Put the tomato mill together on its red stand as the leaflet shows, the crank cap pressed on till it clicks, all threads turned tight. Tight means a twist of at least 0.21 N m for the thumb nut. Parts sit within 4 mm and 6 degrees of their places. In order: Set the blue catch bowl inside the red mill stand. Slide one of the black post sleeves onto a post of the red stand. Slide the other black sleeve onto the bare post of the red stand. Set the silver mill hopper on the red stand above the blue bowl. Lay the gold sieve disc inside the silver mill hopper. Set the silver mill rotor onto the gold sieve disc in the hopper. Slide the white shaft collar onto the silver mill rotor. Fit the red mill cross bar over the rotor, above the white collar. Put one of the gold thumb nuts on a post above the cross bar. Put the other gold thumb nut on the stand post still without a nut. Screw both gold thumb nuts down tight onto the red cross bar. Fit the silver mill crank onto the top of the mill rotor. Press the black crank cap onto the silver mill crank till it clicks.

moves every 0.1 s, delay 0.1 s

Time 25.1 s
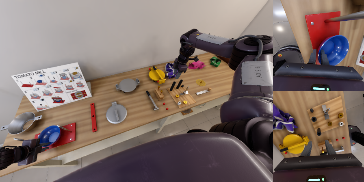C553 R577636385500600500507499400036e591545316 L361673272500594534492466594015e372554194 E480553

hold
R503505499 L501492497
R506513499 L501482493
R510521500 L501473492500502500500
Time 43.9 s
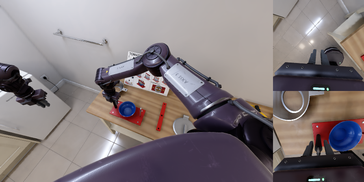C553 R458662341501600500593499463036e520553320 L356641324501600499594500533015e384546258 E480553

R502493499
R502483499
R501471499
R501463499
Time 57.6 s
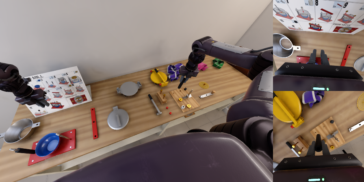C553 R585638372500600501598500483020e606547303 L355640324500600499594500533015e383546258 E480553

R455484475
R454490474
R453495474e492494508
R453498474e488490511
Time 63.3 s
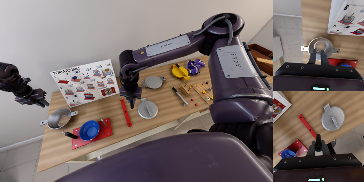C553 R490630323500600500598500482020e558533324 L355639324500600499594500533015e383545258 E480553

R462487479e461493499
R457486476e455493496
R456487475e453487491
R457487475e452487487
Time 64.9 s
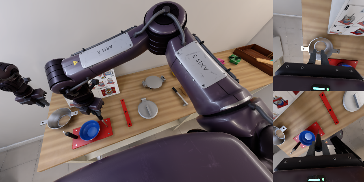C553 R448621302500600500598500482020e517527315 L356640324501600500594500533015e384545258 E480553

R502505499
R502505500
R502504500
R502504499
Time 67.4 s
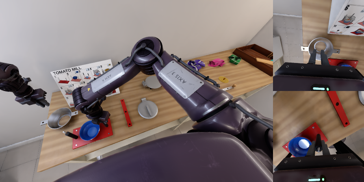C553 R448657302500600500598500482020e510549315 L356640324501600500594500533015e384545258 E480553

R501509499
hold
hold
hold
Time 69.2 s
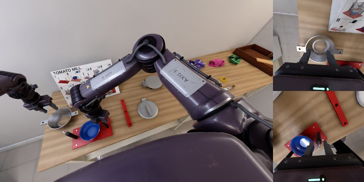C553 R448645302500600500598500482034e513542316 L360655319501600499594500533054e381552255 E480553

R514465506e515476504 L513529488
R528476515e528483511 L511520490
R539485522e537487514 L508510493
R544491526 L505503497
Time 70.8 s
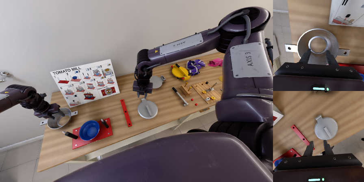C553 R512639339500600500598500482034e574532321 L364665315500600500594500533054e379556252 E480553

R512506506
R505502502
hold
hold
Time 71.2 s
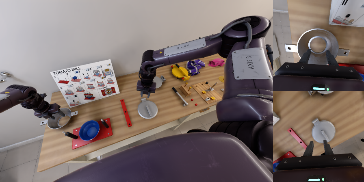C553 R515641341500600500598500482034e577535321 L364665315500600500594500533054e379556252 E480553

hold
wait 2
R500500499 L501498500
hold
hold
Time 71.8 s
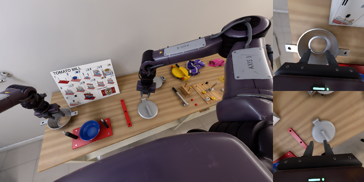C553 R514641341500600500598500482034e577535321 L364665315500600500594500533054e379556252 E480553

hold
L500508498
L499519497
R501499499 L500527498
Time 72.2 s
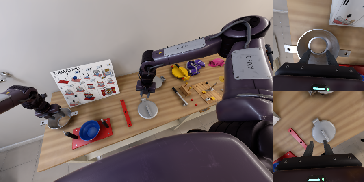C553 R514641341500600500598500482034e577535321 L363669315500600500594500533054e380558253 E480553

L501529499
L502524499
L501516499
L501507498
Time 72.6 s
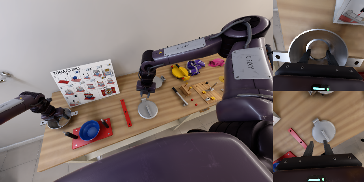C553 R514641341500600500598500482034e577535321 L363680315500600500594500533054e383565256 E480553

hold
hold
hold
L501499500500500500520
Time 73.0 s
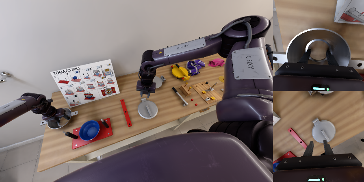C553 R514640341500600500598500482034e577535321 L364680314500600500594500533054e383565257 E480553

hold
hold
hold
hold
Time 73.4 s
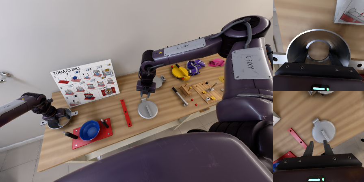C553 R514641341500600500598500482034e577535321 L364681315500600500594500533072e384566257 E480553

hold
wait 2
L503488500500500500538
L506476503
L513464510
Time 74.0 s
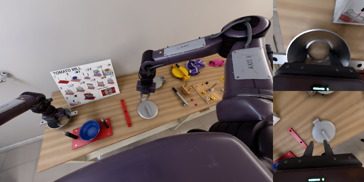C553 R515640341500600500598500482034e577535321 L365676315500600500594500533072e383563256 E480553

L521458514
L527455514
L532457510
L538462503
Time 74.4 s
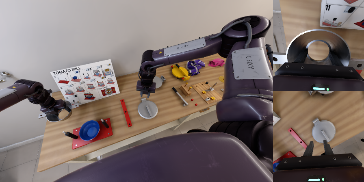C553 R514640341500600500598500482034e577535321 L375658321500600500594500533074e381553255 E480553

L544469494e498483496
L547477485
L547484478
L547489473
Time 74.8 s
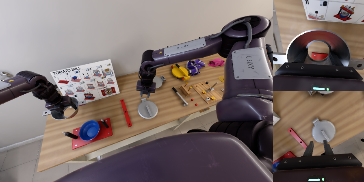C553 R514640341500600500598500482034e577535321 L395647316500600500594500533074e378547250 E480553

L545493469500500500500
L543496465
L541497463e497500493
L537499464e499500497
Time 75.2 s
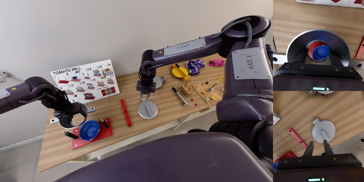C553 R514640341500600500598500482034e577535321 L414645301499600500594500533074e376547245 E480553

L531502469e500501500
L519508481e502505504
L508513492
L502509498
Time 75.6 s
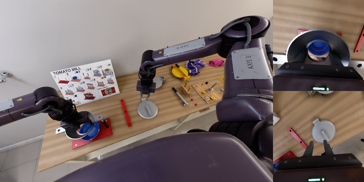C553 R514640341500600500598500482034e576535321 L422649293499600500594500533074e375549246 E480553

L500502499
hold
hold
hold
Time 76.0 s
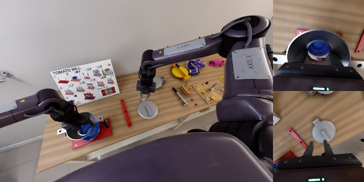C553 R514640341500600500598500482034e577535321 L423650293500600500594500533074e376549245 E480553

L501499499
hold
hold
hold
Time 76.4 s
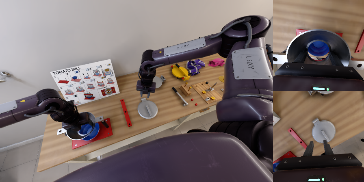C553 R514640341500600500598500482034e577535321 L423650293500600500594500533074e376549245 E480553

L500499499
L500501500
L500503501
L501504500
L501505500
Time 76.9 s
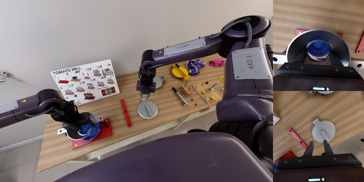C553 R514640341500600500598500482034e577535321 L422651293500600500594500533074e376550246 E480553

L500504499
L500504499
L501504499
L501504498
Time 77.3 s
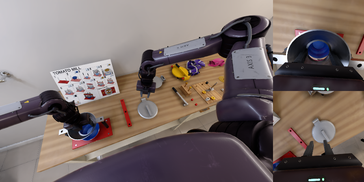C553 R514640341500600500598500482034e577535321 L422654293500600500594500533074e376552247 E480553

L500504499
L500504499
L501504499
L501504499
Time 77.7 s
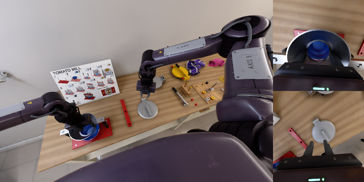C553 R514640341500600500598500482034e577535321 L422656293500600500594500533074e376553247 E480553

L501504499
L500504499
L500504499
L501504499
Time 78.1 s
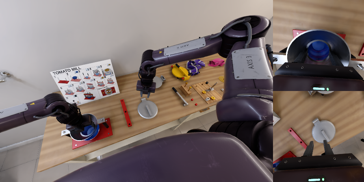C553 R514640341500600500598500482034e577535321 L422659293500600500594500533074e377554248 E480553

L501504499
L501504499
L501504498
L500504498
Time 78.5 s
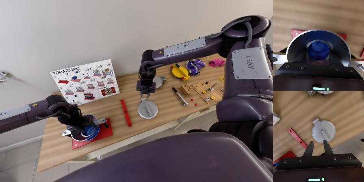C553 R514640341500600500598500482034e577535321 L423661293500600500594500533074e377555248 E480553

L500502499
hold
hold
hold
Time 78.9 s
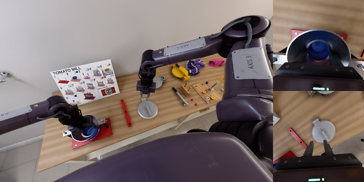C553 R514640341500600500598500482034e576535321 L422662293500600500594500533074e377555248 E480553

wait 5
L500500499500500500490
L500500499500500500490
L501500500500500500490
hold
hold
L500499499500500500482
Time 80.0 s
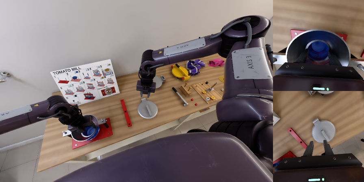C553 R514640341500600500598500482034e576535321 L423662293500600500594500533064e377556249 E480553

hold
hold
hold
hold
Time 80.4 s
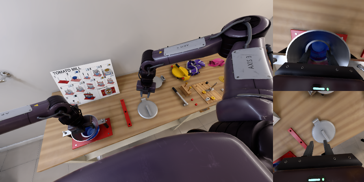C553 R514640341500600500598500482034e576535321 L422662293500600500594500533046e377555248 E480553

L500498499
L500490499
L501480499
L501470500
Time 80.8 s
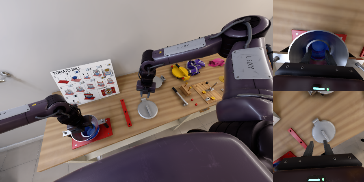C553 R514640341500600500598500482034e577535321 L423658293500600500594500533046e376554247 E480553

L502464504
L507465516500501500500e507483513
L512470529500502500500
L514476537500502500500e519482532
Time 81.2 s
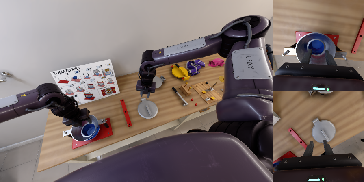C553 R514640341500600500598500482034e577535321 L425644301500600500595500532046e378547251 E480553

L515481541500503500500e525480536
L516494543500503500500
L516508541500503500500
L514515536
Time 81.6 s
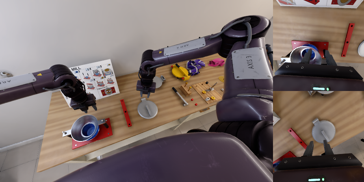C553 R514640341500600500598500482034e576535321 L432641319500600499596500528046e389543266 E480553

L511516530501502500500
L508513521
L505508514501501500500
L502504506
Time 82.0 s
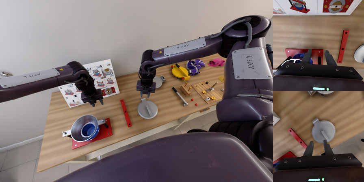C553 R514640341500600500598500482034e576535320 L436647330500600500597500526046e397546274 E480553

hold
hold
hold
hold
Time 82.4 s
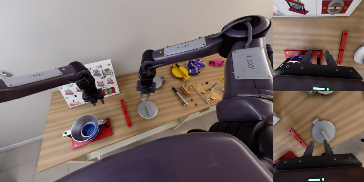C553 R514640341500600500598500482034e576535321 L436647330500600500597500525046e398547274 E480553

hold
L499499499
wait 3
B500499500
B501496498
L500500499 B503491495
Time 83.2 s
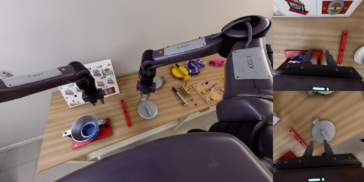C553 R514640341500600500598500482034e577535321 L436647330500600500597500526046e398547274 E480553

B505486493
B507481491
B508477488
B510472486
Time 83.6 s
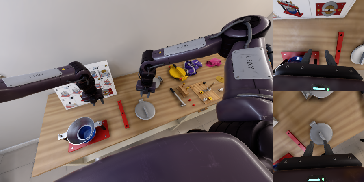C553 R515640341500600500598500482034e579535322 L436647331501600500597499525046e400547276 E480553

B511468484
B512465482
B513461480
B514457478
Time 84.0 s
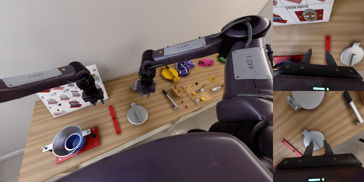C553 R514640341500600500598500482034e580535322 L436647331500600500597499525046e401547277 E480553

L501499499 B515453476
B516450474
B517447473
B518445472
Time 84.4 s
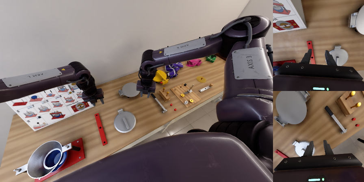C553 R514640341500600500598500482034e581535322 L436647331501600500597499526046e401547277 E480553

B519443471
B520441470
B520439469
B520437468
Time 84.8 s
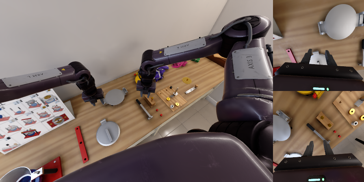C553 R514640341500600500598500482034e581535322 L436647330500600500597500525046e402547277 E480553

B520436467
B521436467
B521436468
B521435468
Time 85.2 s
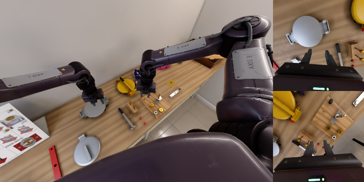C553 R514640341500600500598500482034e581535322 L436647330500600500597500525046e401547277 E480553

B520436467
B520437467
B520438468
B519440470
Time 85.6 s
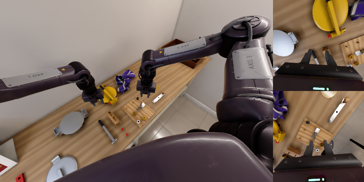C553 R514640340500600500598500482034e581535322 L436647330500600500597500525046e401547277 E480553

B519442471
B519443471
B518446472
B516449474
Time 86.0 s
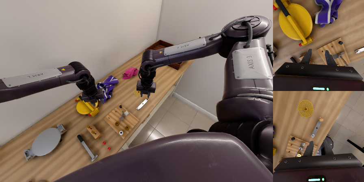C553 R514640341500600500598500482034e580535321 L436647330500600500597500525046e400547277 E480553

B516452476
B515455477
L499499498500500500500 B514459479
B512462481
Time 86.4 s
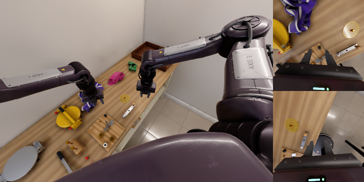C554 R514640340500600500598500482034e578535321 L435647330500600500597500525046e399547276 E480553

B511466483
B510470485
B509475487
B507479489
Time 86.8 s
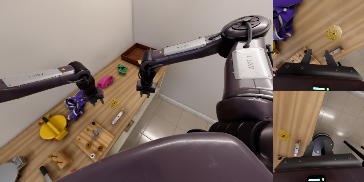C553 R514640340500600500598500482034e577535321 L435647330500600500597500525046e398547275 E480553

B506484491
B504489494
B503493497
hold
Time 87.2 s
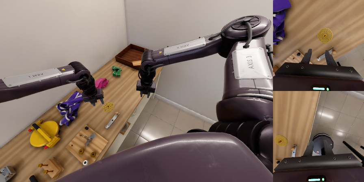C554 R514640340500600500598500482034e576535320 L435647330500600500597500525046e397547274 E480553

hold
hold
hold
hold
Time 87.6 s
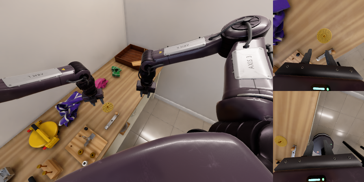C553 R514640341500600500598500482034e577535321 L436647330500600500597500525046e398547274 E480553

L501501500
L503509504
L504518510
L506529515500501500500
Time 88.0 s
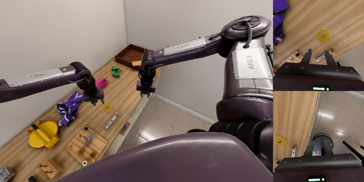C553 R514640341500600500598500482034e576535321 L436650332500600500597500525046e401549276 E480553

L508537519
L510539520
L510535520501501500500
L507525516
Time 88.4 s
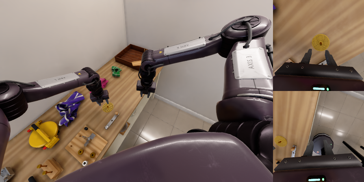C553 R514640341500600500598500482034e576535320 L440666341500600499597500524046e414561283 E480553

L505514511
L502506505
hold
hold
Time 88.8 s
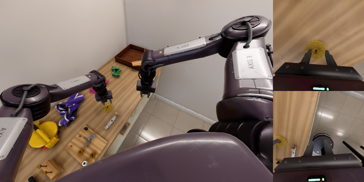C553 R514640341500600500598500482034e576535320 L442672346500600500597500524046e419564285 E480553

L500499498500500500500
hold
hold
hold
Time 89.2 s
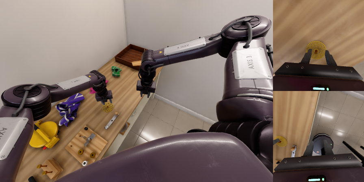C553 R514640341500600500598500482034e576535320 L442672346500600500597500524046e419564285 E480553

hold
L499499497
hold
L499499498
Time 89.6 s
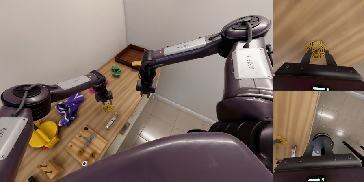C553 R514640341500600500598500482034e576535320 L442672345500600500597500524046e419564285 E480553

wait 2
L498500493500500500488
L496499489
L496499489
L497499491
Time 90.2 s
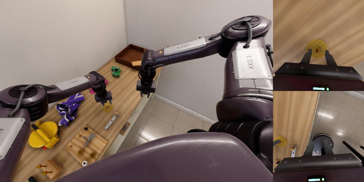C553 R514640341500600500598500482034e576535320 L441672343500600500597500524041e415563283 E480553

L498499494
hold
hold
hold
